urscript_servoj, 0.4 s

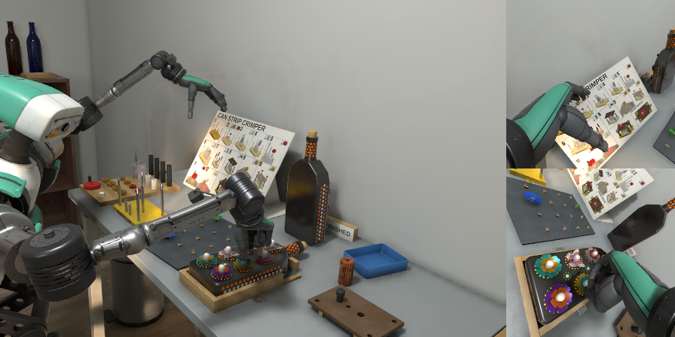R joints 123 63 -88 78 118 -76 -46, 627 -319 73, 0 0 -100, 50 86 0, 0, tips 17 41 104, 20 52 105, 6 43 67, -10 40 59, -21 40 54. L joints 141 55 -81 80 92 -74 35, 666 265 296, 20 -31 -93, -98 -4 -19, 96, tips 15 12 123, 21 -106 124, 4 -106 125, -13 -107 122, -28 -104 102. Torso joints 77. Base. Camera 353 -1146 555, 31 90 -30, 95 -31 4
servoj([2.1508, 1.1063, -1.5428, 1.3580, 2.0668, -1.3234, -0.7954]) # right
rq_move(255) # right
set_thumb([0.017, 0.041, 0.104]) # right
set_index([0.020, 0.052, 0.105]) # right
set_middle([0.006, 0.043, 0.067]) # right
set_ring([-0.010, 0.040, 0.059]) # right
set_little([-0.021, 0.040, 0.054]) # right
servoj([2.4596, 0.9646, -1.4139, 1.4014, 1.5982, -1.2998, 0.6190]) # left
rq_move(0) # left
set_thumb([0.015, 0.012, 0.123]) # left
set_index([0.021, -0.106, 0.124]) # left
set_middle([0.004, -0.106, 0.125]) # left
set_ring([-0.013, -0.107, 0.122]) # left
set_little([-0.028, -0.104, 0.102]) # left
set_torso([0.077])
set_base([0.000, 0.000, 0.0000])

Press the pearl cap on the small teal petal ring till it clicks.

servoj([2.1575, 1.0996, -1.5366, 1.3480, 2.0657, -1.3359, -0.7917]) # right
rq_move(227) # right
set_thumb([0.018, 0.028, 0.106]) # right
set_index([0.018, 0.065, 0.108]) # right
set_middle([0.007, 0.043, 0.074]) # right
set_ring([-0.010, 0.041, 0.065]) # right
set_little([-0.021, 0.039, 0.058]) # right
servoj([2.4578, 0.9647, -1.4148, 1.4018, 1.5979, -1.2983, 0.6191]) # left
set_base([0.000, 0.000, -0.0003])
